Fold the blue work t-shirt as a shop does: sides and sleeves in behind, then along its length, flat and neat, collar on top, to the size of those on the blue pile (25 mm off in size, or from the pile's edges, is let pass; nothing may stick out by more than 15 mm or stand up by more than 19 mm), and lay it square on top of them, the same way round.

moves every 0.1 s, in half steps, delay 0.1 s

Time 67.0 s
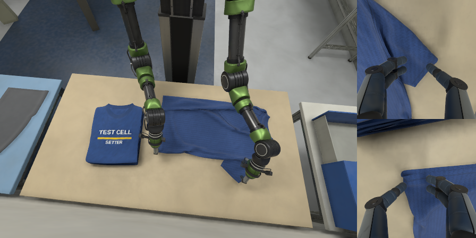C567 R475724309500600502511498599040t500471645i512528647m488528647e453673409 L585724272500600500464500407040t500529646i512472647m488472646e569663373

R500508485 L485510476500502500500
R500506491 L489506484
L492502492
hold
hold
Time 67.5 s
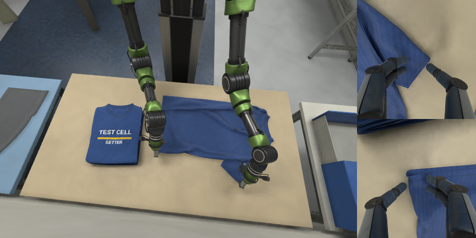C567 R475725306499600500511500599040t500471645i512528647m488528647e454673407 L583726269500600500464500407040t500529646i512472647m488472646e568661369

hold
hold
hold
R497500503
L498496504
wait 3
R499500502 L499500502
R501504503 L498504504
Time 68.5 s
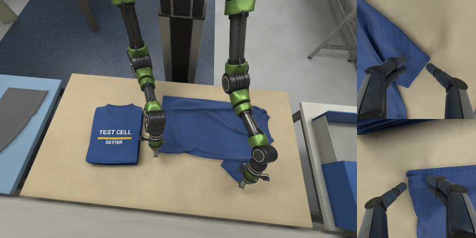C567 R475725307499600500511500599040t500471645i512528647m488528647e454673408 L583725269500600500464500407040t500529646i512472647m488472646e568661369

R504512506 L498512504
R508520508 L498520505
R509526509 L498524505
R509528509499500497500 L498526505
R508524508 L499524506
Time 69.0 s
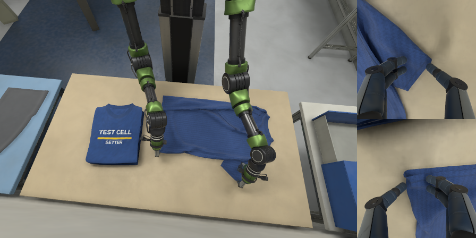C567 R476729308500600500511500599040t500471645i512528647m488528647e454673408 L582729269500600500464500407040t500529646i512472647m488472646e568661369

R506520507 L498520504498500499500
R505514504 L498514504
R503508503 L498508504
hold
hold
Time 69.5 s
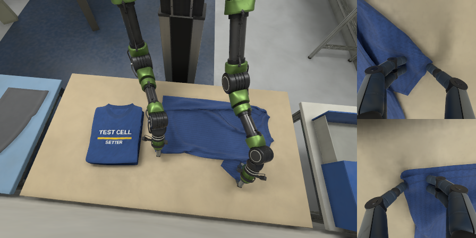C567 R477732308501600500511500599039t500471645i512527646m488527647e454673409 L582732270500600500464500407039t500529646i512473646m488473646e568661369

Ri500501500m500501500
Rt500505500i500496500m500495500 Lt500494499i500504500m500504500
hold
Rt500505500 Lt500495500m500504500
Rt500501500i500500501m500499500 Lt500500501i500501500m500500501
Rt500507498i500495499m500495499 Lt500495499i500504500m500504500
Rt500512496i500491498m500491498 Lt500488496i500509498m500509498
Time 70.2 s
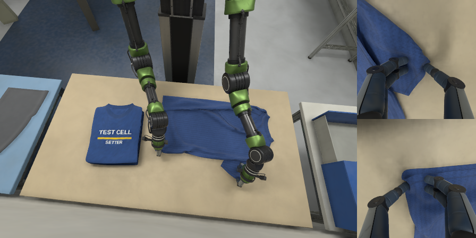C567 R478732308501600500511500599031t500476645i512524646m488523646e454673408 L583732270500600500464500407031t500524646i512476646m488476646e568661369

Rt500516495i500488497m500488497 Lt500483494i500513497m500513497
Rm500490497
Rt500504499i500495499m500495499 Lt500496499i500505499m500505499
Rt500505499i500494499m500494499 Lt500495499i500506499m500506499
Rt500505499i500494499m500494499 Lt500495499i500506499
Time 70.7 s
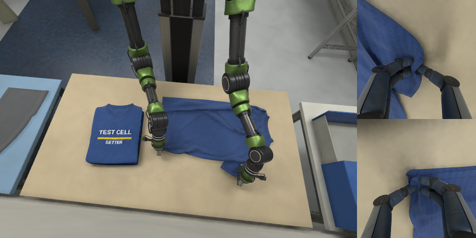C567 R478732308501600500511500599004t500491641i512513644m488512644e454673409 L583732270500600500464500407005t500509641i512487644m488487644e568662369

Rt500506499i500494499m500494499 Lt500494498i500506499m500506499
Rt500506498i500494499m500493498 Lt500493498i500507499m500506499
Rt500507498 Lm500506498
Rt500507497i500493498m500492498 L499496502i500507498m500506498
R497496501t500508497 L500492500t500492497i500508498m500507498
R497492501 L502486496497498501500
R497488501i500493498m500492497 L502480495
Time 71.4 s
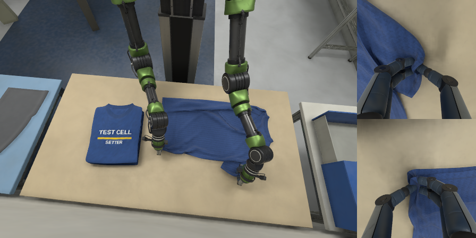C567 R478732308501600500511500599000t500492642i512509644m488510645e454673409 L583732270500600500464500407002t500508642i512488645m488490645e568662369

R497486501m500491497 L504472491495496502500t500491496i500509497m500508497
R495482502t500509496 L505468489495494502500
R495482502i500493497 L508468486492490503500
R493482501i500492497 L510468483490488502500
R493482501496502500500 L513472482488486501500
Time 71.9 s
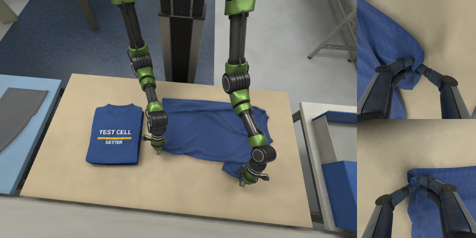C567 R477729308500600500511500599000t500492642i512509645m488509645e454673409 L584727267499600496467496406002t500508642i512489645m488490645e569662370

R491482500493502501500 L513474480488486503500
R489484500491502500500 L516476479488486503500
R489486500491502500500 L517478477488486503500
R489488500491502500500t500510496 L517482477488486501500
R489490500493502501500 L516486479488486501500
